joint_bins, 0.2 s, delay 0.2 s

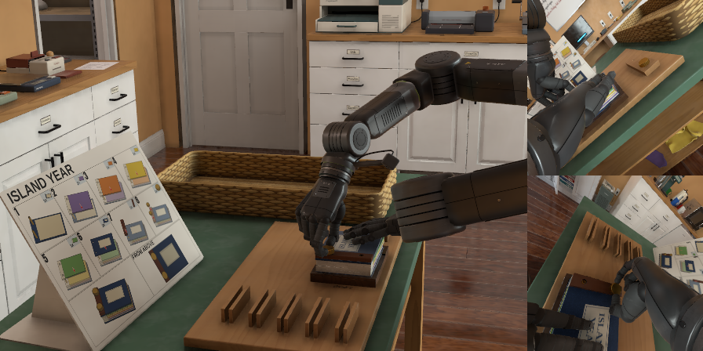R joints 91 40 -103 95 97 -39 -17, 503 -92 70, 1 0 -100, 41 91 1, 10, tips 11 30 107, 19 64 108, 7 45 62, -10 43 56, -22 42 51. L joints 76 -7 -110 101 -165 85 -77, 377 -179 22, 27 -10 -96, -90 32 -29, 30, tips 55 -104 75, 26 -143 97, 4 -153 102, -18 -145 97, -39 -120 89. Torso joints 278. Base. Camera 390 1337 667, 15 -94 -29, -99 -15 -3

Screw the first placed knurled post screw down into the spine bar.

122 125 138 117 147 113 88 31 126 122 130 128 134 130 128 128 128 128 128 128 128 128 128 128 128 128 128 128 128 128 72 128 128 128 128 128 128 128 128 128 128 128 128 128 128 128 128 128 128 128
